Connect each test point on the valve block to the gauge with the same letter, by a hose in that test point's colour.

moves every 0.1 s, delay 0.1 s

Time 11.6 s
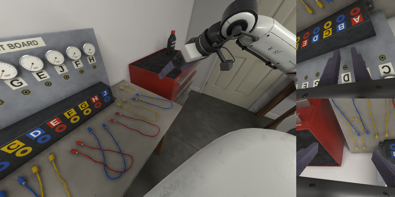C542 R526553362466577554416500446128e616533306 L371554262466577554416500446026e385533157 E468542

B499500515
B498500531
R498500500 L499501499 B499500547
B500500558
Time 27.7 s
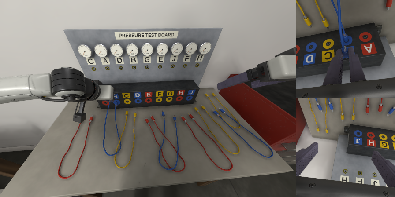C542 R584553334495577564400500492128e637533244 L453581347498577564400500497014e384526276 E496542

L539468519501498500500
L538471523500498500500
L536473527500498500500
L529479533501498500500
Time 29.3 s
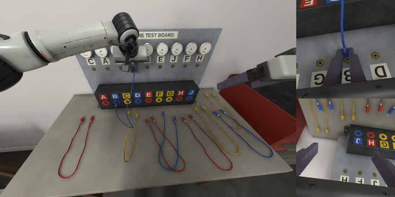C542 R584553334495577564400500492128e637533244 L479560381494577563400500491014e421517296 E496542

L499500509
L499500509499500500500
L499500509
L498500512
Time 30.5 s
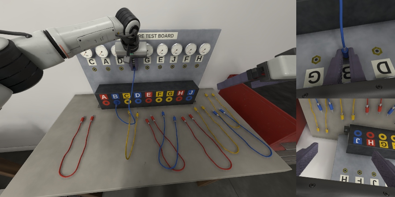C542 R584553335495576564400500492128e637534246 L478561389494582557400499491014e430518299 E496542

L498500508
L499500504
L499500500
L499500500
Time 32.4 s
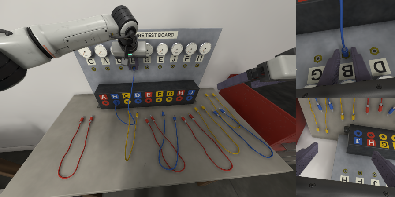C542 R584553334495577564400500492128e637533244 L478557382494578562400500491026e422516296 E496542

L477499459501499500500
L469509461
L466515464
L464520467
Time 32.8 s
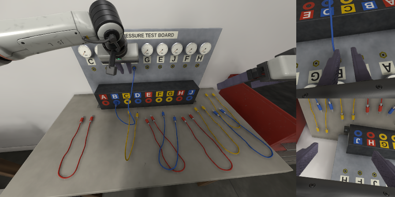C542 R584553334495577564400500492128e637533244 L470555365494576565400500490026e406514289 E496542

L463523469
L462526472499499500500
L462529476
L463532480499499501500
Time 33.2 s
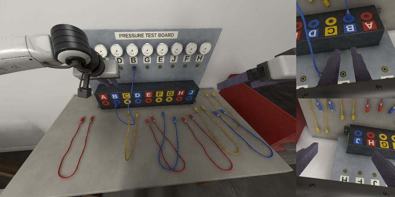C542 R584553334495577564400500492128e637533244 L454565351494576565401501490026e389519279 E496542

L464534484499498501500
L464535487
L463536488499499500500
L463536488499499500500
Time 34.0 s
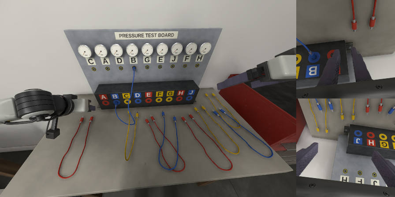C542 R584553334495577564400500492128e637533244 L422595339491577564401500487026e368535251 E496542

L487513496
L494506498
hold
L500500500
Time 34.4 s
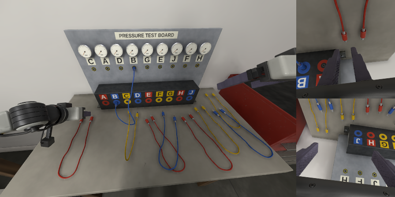C542 R584553334495577564400500492128e637533244 L416601336491576564401500486026e366537245 E496542

hold
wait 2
L500505500
L500510501
L500519502
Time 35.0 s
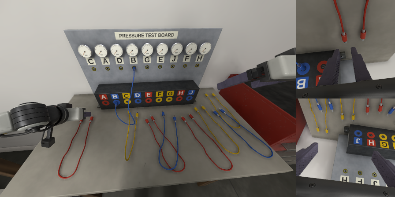C542 R584553334495577564400500492128e637533244 L416603336491577564401500486026e366538245 E496542

L500524503
L499524505e503504508
L499519507
L499514507
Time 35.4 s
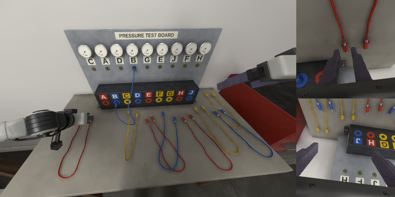C542 R584553334495577564400500492128e637533244 L416612338491577564401500486026e367540248 E496542

L499512506
L500508504
L500505501
hold
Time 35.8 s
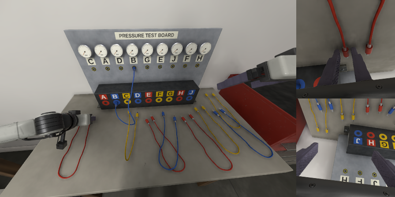C542 R584553334495577564400500492128e637533244 L416617341491577564401500486026e368541251 E496542

hold
L500500500500500500474
hold
hold
hold
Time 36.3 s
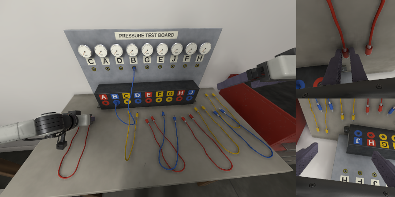C542 R584553334495577564400500492128e637533244 L415617341491577564401500486015e368542251 E496542

hold
hold
L500495498
L501487495
L506474493
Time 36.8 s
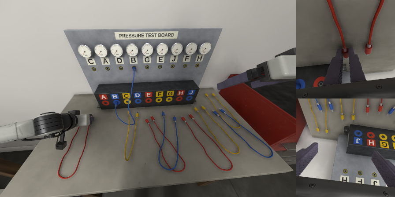C542 R584553334495577564400500492128e637533244 L415616340491577564401500486014e368541250 E496542

L513466493500501500500
L527471502499503500500
L538482514499503500500
L538494524500502501500e520495543
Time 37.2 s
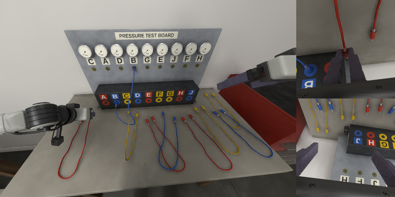C542 R584553334495577564400500492128e637533244 L424604340493577563401500489014e368538252 E496542

L530501528501502500500
L517503524
L506504516
L500502508
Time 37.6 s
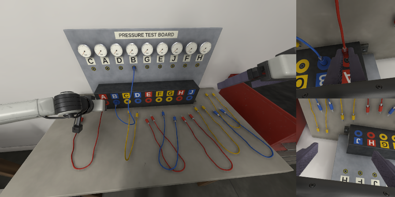C542 R584553334495577564400500492128e637533244 L435603350494577564400500491014e376537267 E496542

hold
hold
L500500500
L500500501
L500501505
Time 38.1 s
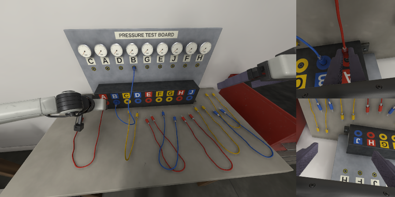C542 R584553334495577564400500492128e637533244 L434604351494577564400500491014e377537268 E496542

L499500509
L499500512
L499500512500501500500
L499500512
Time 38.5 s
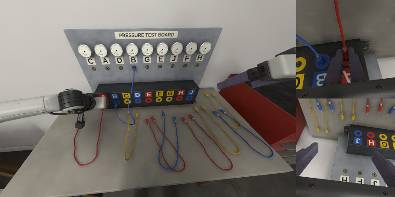C542 R584553334495577564400500492128e637533244 L434604355494577564400500491014e378537269 E496542

L499499515
L499499517
L498499519
L498499521
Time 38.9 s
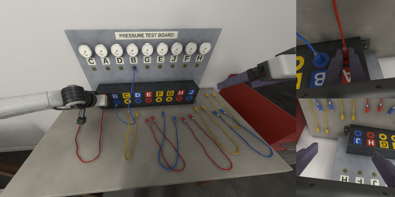C542 R584553334495577564400500492128e637533245 L434604358495578562400500491014e379537272 E496542

R500502503 L499499522
hold
hold
hold
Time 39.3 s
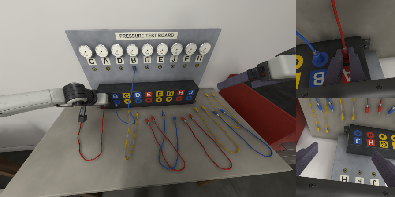C542 R584553334495576564400500492128e637534246 L434604359495579561400500491014e380537273 E496542

L499499514
L500499509
L500499504
L500499501504500500500
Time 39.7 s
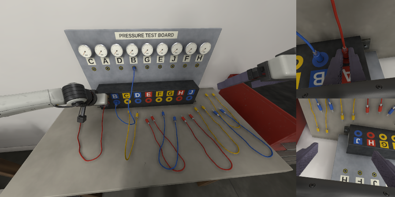C542 R584553334495577564400500492128e637533245 L434604358494579561400500491014e379537272 E496542

L501499500
hold
hold
L500499500501500500512
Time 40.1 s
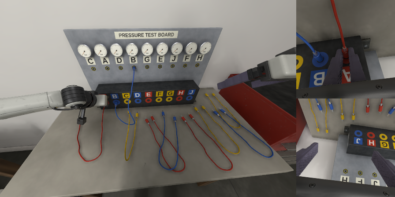C542 R585553334495577564400500492128e637533244 L434604358494577563400500491014e379537271 E496542

hold
L500499500
hold
hold
hold
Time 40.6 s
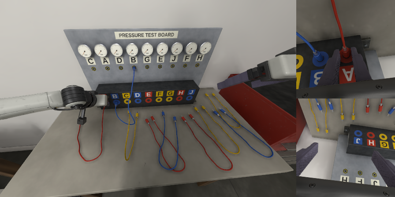C542 R584553334495577564400500492128e637533244 L434604358494577564400500491026e379537271 E496542

L500499498
L500494495
L499487489
L496480481500498500500
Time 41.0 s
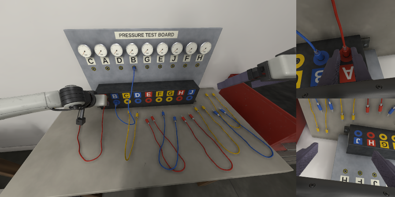C542 R584553334495577564400500492128e637533244 L434602356494577564400500491026e378537270 E496542

L487482476500494500500
L472491475500489500500
L461501476500486500500
L457507478499484500500
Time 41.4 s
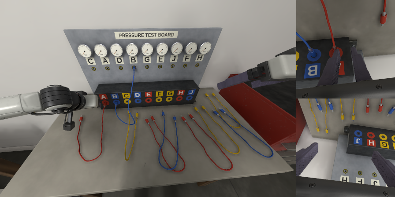C542 R584553334495577564400500492128e637533244 L425596346487576563402500480026e373535263 E496542

L458510480499485500500
L462509482500487501500e490500480
L469508485500490501500
L480505491500493500500
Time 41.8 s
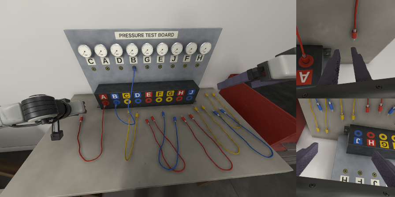C542 R584553334495577564400500492128e637533244 L408600337474577559409500460026e368536252 E496542

L489504495
hold
hold
hold
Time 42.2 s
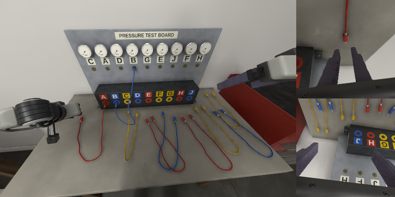C542 R585553334495577564400500492128e637533244 L404601335472577558410500456026e367537248 E496542

hold
L499502501500501500500
L498506501500504500500
L497513501500508500500
L496519503500511500500
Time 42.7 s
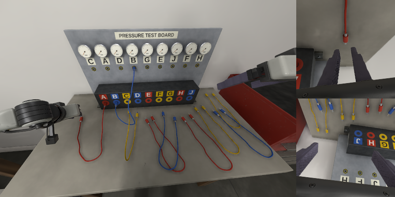C542 R584553334495577564400500492128e637533244 L403603336474577559408500460026e366537247 E496542

L495522505500508500500
L495524506500504500500
L497521508
L497517508
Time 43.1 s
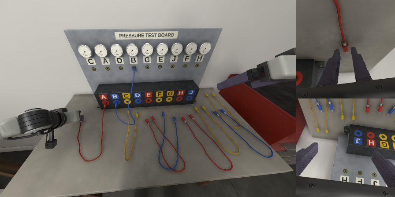C542 R584553334495577564400500492128e637533244 L401613338480577561405499469026e365539244 E496542

L499511505
L499506502
hold
hold
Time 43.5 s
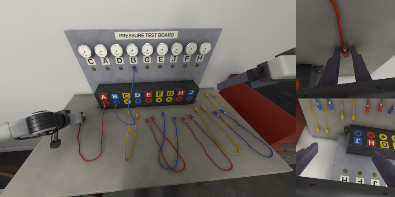C542 R584553334495577564400500492128e637533244 L401617340480577561405500469026e366541247 E496542

L500500500500500500474
hold
hold
hold
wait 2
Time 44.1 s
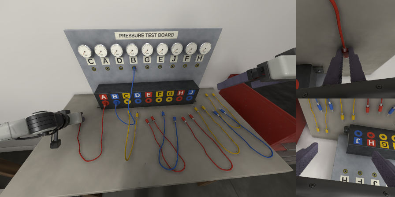C542 R584553334495577564400500492128e637533244 L401617340480577561405500469014e366541247 E496542

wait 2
L501494499
L501485497500501500500
L502471494500502500500
L503458493500503500500
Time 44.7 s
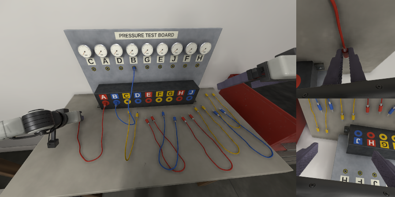C542 R584553334495577564400500492128e637533244 L401613339480577561405500470014e366540245 E496542

L508451494500503500500
L514450497500503500500
L522453503500504500500e503486509
L530457509500505500500e507484522
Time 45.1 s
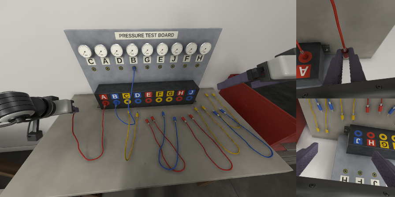C542 R585553334495577564400500492128e637533244 L406592337484577562403500475014e364536241 E496542

L536461514500505500500e511484531
L538464518500505500500e515484536
L539467521500505500500e519483538
L540469524500505500500e522483538
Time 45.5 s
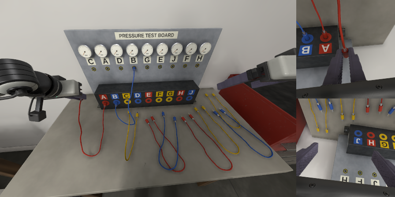C542 R584553334495577564400500492128e637533244 L421575343488577563402500482014e369529253 E496542

L539471527500504500500e526481537
L536473531501504500500
L529479536501504500500
L520486540
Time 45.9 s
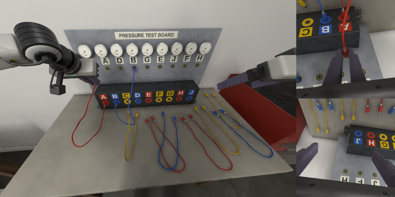C542 R585553334495577564400500493128e637533244 L438562356492577563401499489014e380520269 E496542

L510494541501501499500
L503499540501501499500
L499501531501501500500
L498501520
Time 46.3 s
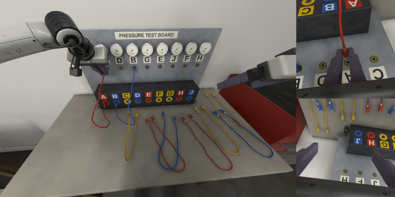C542 R584553334495577564400500492128e637533244 L442560373494577563400500491014e390519280 E496542

L497501510
hold
L499500500
hold
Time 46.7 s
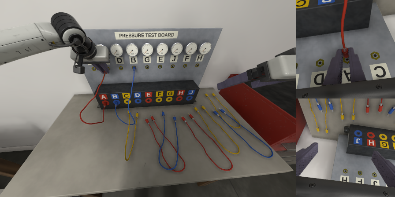C542 R584553334495577564400500492128e637533244 L441560377494577564400500491014e392519282 E496542

hold
L500500504
L499500509
L499501511
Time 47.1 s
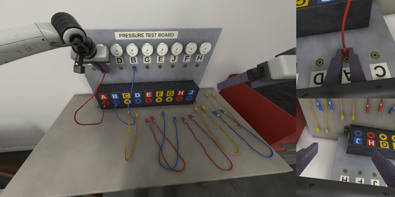C542 R585553334495577564400500492128e637533244 L441560378494577564400500491014e393519282 E496542

L499501511
L499500512
L498500514
L498499515
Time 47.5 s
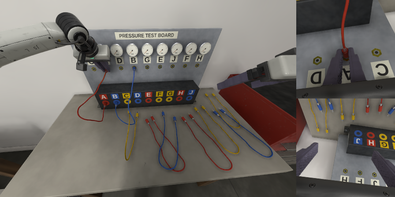C542 R584553334495577564400500492128e637533245 L441560383494577563400500491014e395520285 E496542

L498499517
L498499519
L498499518
hold
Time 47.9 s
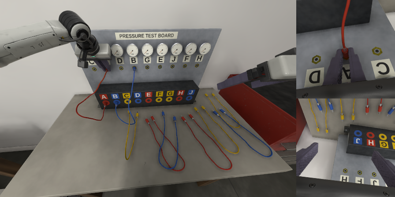C542 R584553334495577564400500492128e637533245 L441560385494579561400500491014e398520287 E496542

L498499519
hold
hold
L499499513
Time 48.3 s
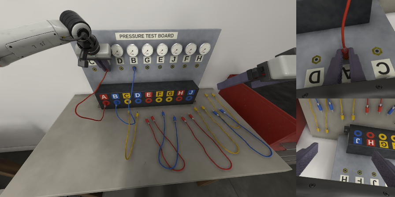C542 R584553334495576564400500492128e637534246 L441560385494580560400499491014e398520288 E496542

L499500507
L499500503
L500500500
L500500499
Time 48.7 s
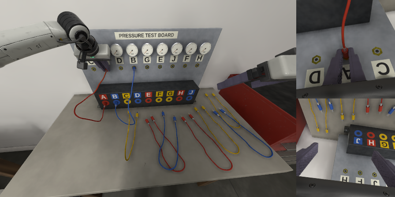C542 R584553334495577564400500492128e637533244 L440560383494578563400500491014e396520285 E496542

hold
hold
L500500499500500500512
hold
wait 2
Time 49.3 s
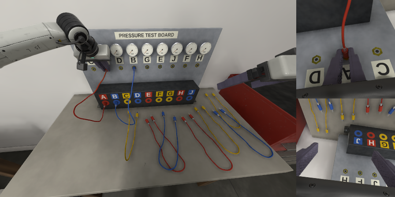C542 R584553334495577564400500492128e637533244 L440560383494577564400500491014e395520284 E496542

hold
L500499500
L500499500
L501495495
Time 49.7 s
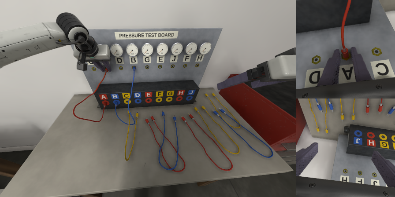C542 R584553334495577564400500492128e637533244 L440560383494577564400500491026e395520284 E496542

L503491488
L509486478500499500500
L516486469500498500500
L528493466500497500500
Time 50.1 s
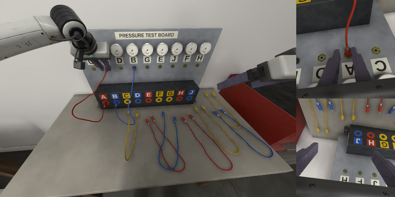C542 R585553334495577564400500492128e637533244 L443556376494577564401500490026e394518283 E496542

L537502467500496500500
L542507469499496500500
L543510470499495500500e526489513
L543512471499494500500e531491515
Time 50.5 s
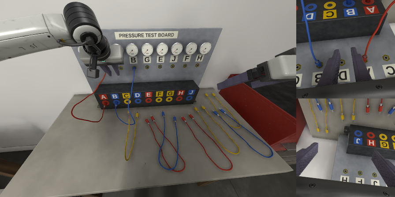C542 R585553334495577564400500492128e637533244 L459556362490577564401500484026e398515285 E496542

L542515471500493500500
L540521473500491500500
L536527475499488500500
L531534478499486499500
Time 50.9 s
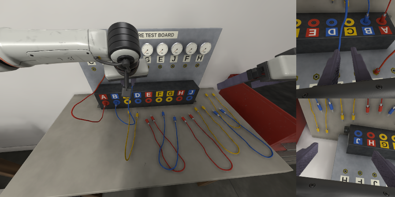C542 R584553334495577564400500492128e637533244 L477564350482576562404500472026e414512292 E496542

L524540483500486499500
L512547492500488500500
L501550500500489500500
L493548505500491500500
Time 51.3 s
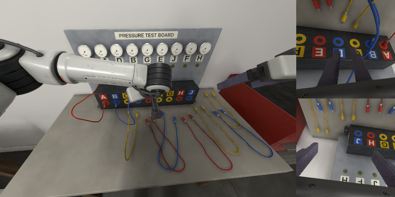C542 R584553334495577564400500492128e637533244 L486583344470577557412500453026e431519298 E496542

L490543507500494499500
L492531506500497499500
L495519504500498500500
L498509502
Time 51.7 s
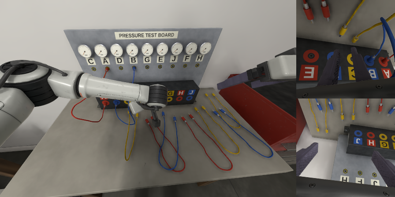C542 R584553334495577564400500492128e637533244 L482599347465577554416500446026e434529300 E496542

hold
hold
hold
hold
L499503501500502500500
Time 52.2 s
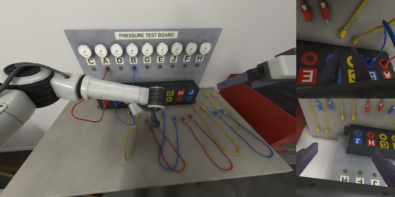C542 R584553334495577564400500492128e637533244 L482601347465577554416500445026e434530300 E496542

L496507503499504500500
L490515506498507499500
L486520509497508497500
L483519506493505495500
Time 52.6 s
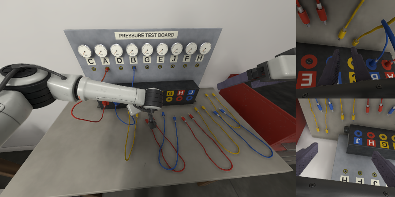C542 R584553334495577564400500492128e637533244 L480604349468577555413500450026e430531300 E496542

L483514504490501494500
L484511503489499495500
L486510502490498496500
L490511504494498497500
